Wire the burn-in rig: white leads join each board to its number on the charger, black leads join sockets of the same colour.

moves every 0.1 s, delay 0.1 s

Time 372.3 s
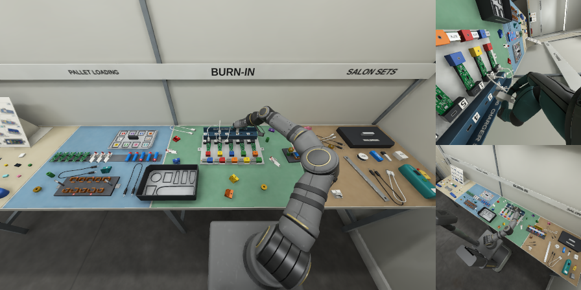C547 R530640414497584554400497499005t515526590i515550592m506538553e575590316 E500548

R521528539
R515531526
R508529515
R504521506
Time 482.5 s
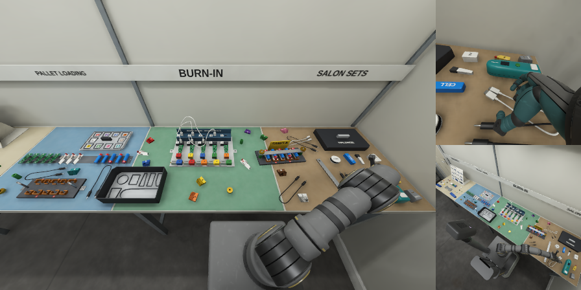C547 R683663346505583556592517466032t513508592i513570593m505536562e593586294 E500548

R494519503
R497514502
R498510501
R497506501
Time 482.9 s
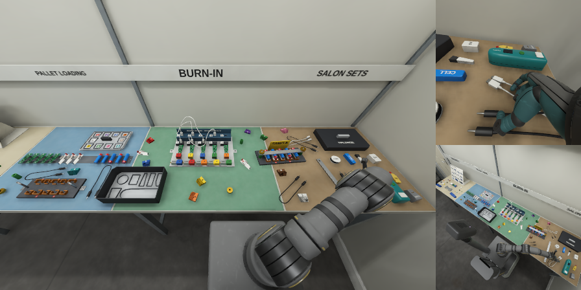C547 R680670347503582557592520466032t513508592i513570593m505536562e593589296 E500548

R495503501
R491500503
R488499504
R487499504
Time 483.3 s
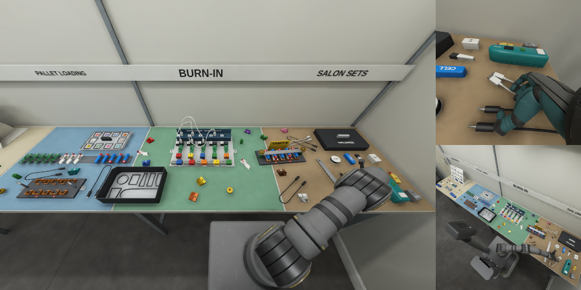C547 R679672347503582557592520466033t513508592i513570593m505536562e593589297 E500548

R487499503
R489500502
R491500502
R495500502
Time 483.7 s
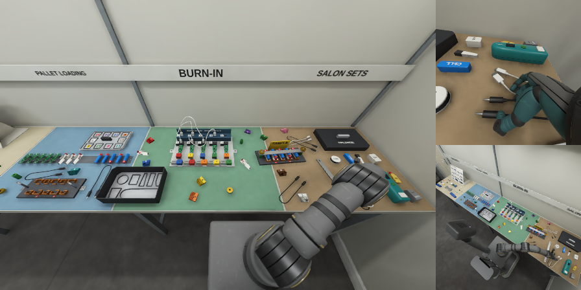C547 R674672348503582557592520466033t513508592i513570593m505536562e590586298 E500548

hold
hold
hold
hold
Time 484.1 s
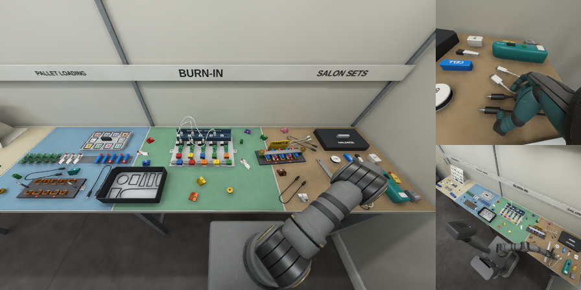C547 R673672349503582557592520466033t513508592i513570593m505536562e590585299 E500548

hold
R505491500t500503499i500497499
R512484500499501499500t501508499i501492499
R524484501498501495500t501512499i501489499
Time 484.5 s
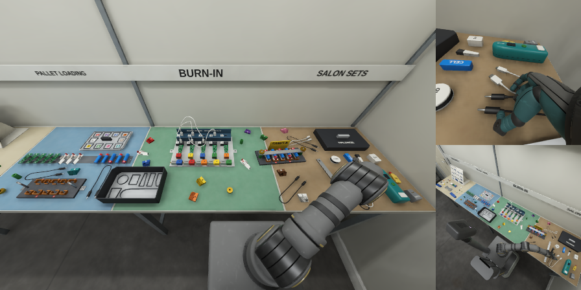C547 R673672349503582557592520466032t513509592i513570592m505536562e590585299 E500548

R532491502496501490500t501509499i500495499
R537498504495500487500t500502499i500495500
R536500504495500487500i500497500
R530501503497500490500
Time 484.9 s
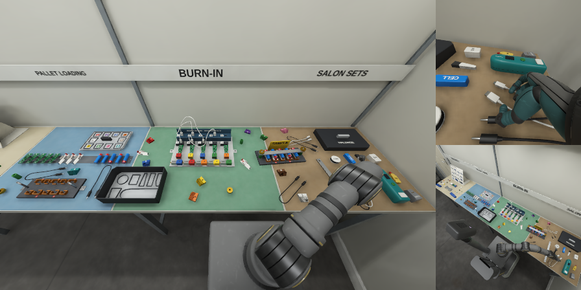C547 R684668349511584554593510464017t514519591i514561591m505536562e591591301 E500548

R522502501498500494500t500501500
R512502499t500501500i500499500
R506502499t501507498i501492497m500500499
R502500499500500499500t501502500i500499500m500501500
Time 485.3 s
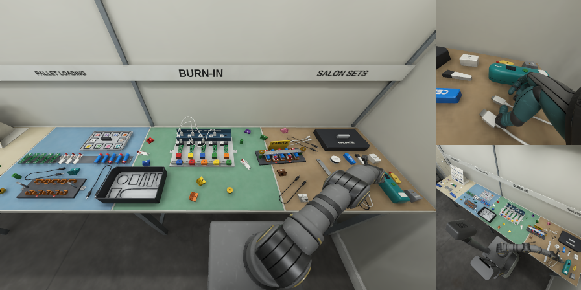C547 R693668350518584551593501464016t513518590i514558592m505536562e593600302 E500548

R500500500t501506499i501496499m500500499
Rt500499501i499504501m500500501
hold
hold
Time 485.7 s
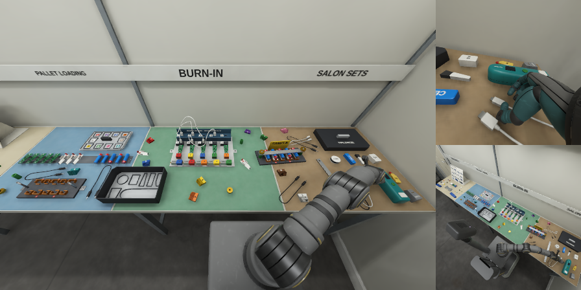C547 R693669349519584551593500465010t514523590i515555591m505537562e593601302 E500548

R499503494
R498506489
R499511491
R499513498
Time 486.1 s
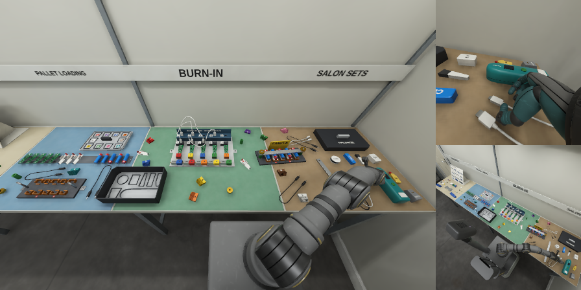C547 R693670348519584551593500464014t514521590i514558591m505537563e594600301 E500548

R501513503
R501510505
R502505506
R502502507
